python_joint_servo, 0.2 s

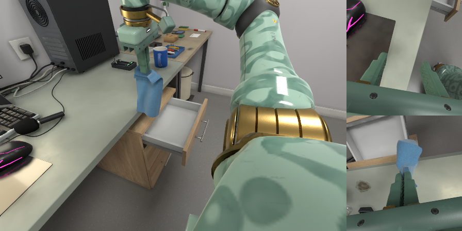R joints 15 107 35 113 154 -133 78, 484 -440 911, 8 -15 -99, -1 99 -15, 3. L joints 114 27 -74 105 -108 82 -29, 567 -32 836, 6 -58 -81, -99 -11 0, 60. Torso joints 60. Camera 246 -78 1091, 29 -70 -65, -93 -38 0
right.servo_j([0.262, 1.863, 0.619, 1.965, 2.688, -2.321, 1.366])
right.gripper.move(0.003)
left.servo_j([1.996, 0.464, -1.299, 1.830, -1.881, 1.427, -0.502])
left.gripper.move(0.060)
torso.move(0.060)

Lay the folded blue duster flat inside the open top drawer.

right.servo_j([0.394, 1.700, 0.492, 1.963, 2.634, -2.508, 1.386])
right.gripper.move(0.005)
left.servo_j([1.996, 0.463, -1.300, 1.829, -1.881, 1.427, -0.502])
